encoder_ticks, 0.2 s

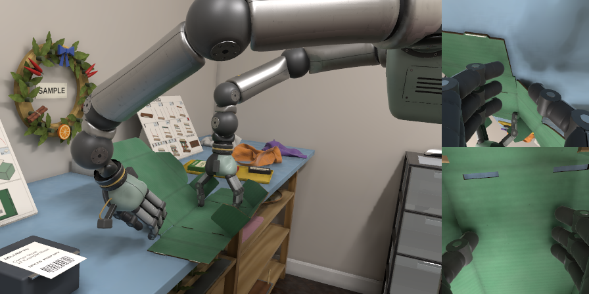R joints 80 14 -109 77 -63 -1 -32, 528 -35 21, -4 9 -100, -99 -11 3, 80, tips 0 -50 145, 23 49 147, 0 47 147, -23 47 147. L joints 82 38 -122 58 -46 49 -57, 573 264 46, -17 -58 -80, 98 -2 -19, 28, tips 0 23 145, 23 -21 147, 0 -22 147, -23 -21 146. Torso joints 821. Base. Camera 115 974 391, 38 -91 -18, -91 -40 8
2955,2203,806,2927,1331,2036,1680,80,0,-50,145,23,49,147,0,47,147,-23,47,147,2981,2477,662,2705,1527,2606,1403,28,0,23,145,23,-21,147,0,-22,147,-23,-21,146,821,0,0,2048

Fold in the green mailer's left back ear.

2945,2207,803,2927,1343,2035,1676,79,0,-50,145,23,56,147,0,48,147,-23,48,147,2967,2353,516,2524,1607,2786,1445,24,0,22,145,23,-20,147,0,-20,147,-23,-20,146,820,0,0,2048
